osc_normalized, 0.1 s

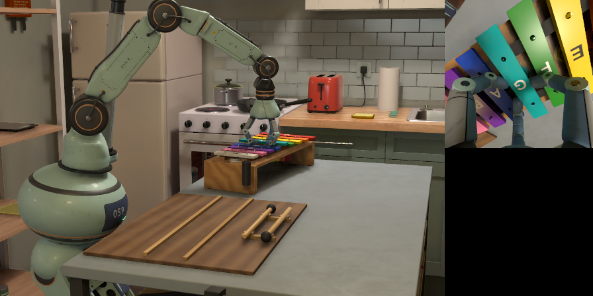R 459 244 106, -2 7 -100, 94 33 0, 37, tips 0 -26 132, 25 14 133, -21 10 131. Base. Camera 987 -1745 483, -31 93 -19, 95 32 -1

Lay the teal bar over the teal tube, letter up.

[0.000, 0.001, -0.004, 0.000, 0.000, 0.000, 0.70, 0.000, 0.000, 0.000, 0.000, 0.000, 0.000, 0.000, 0.000, 0.000, 0.000, 0.000, 0.000]
